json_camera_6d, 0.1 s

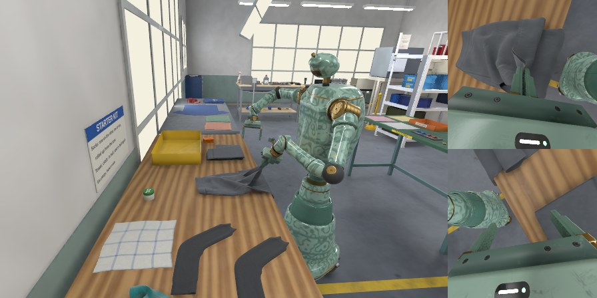R 197 -81 1727, -13 99 -6, -97 -11 20, 110. L 219 95 1386, -45 61 65, 89 34 31, 3. Base. Camera 1518, 2 -93 -36
{"right": {"position": [0.197, -0.081, 1.727], "rotation": [-0.195, -0.088, -0.977, -0.973, -0.111, 0.204], "gripper": 0.110}, "left": {"position": [0.219, 0.095, 1.386], "rotation": [0.030, -0.715, 0.698, 0.890, 0.337, 0.307], "gripper": 0.003}, "base": [0.000, 0.000, 0.000]}

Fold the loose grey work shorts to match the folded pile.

{"right": {"position": [0.197, -0.081, 1.726], "rotation": [-0.195, -0.088, -0.977, -0.973, -0.112, 0.204], "gripper": 0.110}, "left": {"position": [0.229, 0.107, 1.377], "rotation": [0.059, -0.754, 0.655, 0.861, 0.370, 0.349], "gripper": 0.005}, "base": [0.000, 0.000, 0.000]}
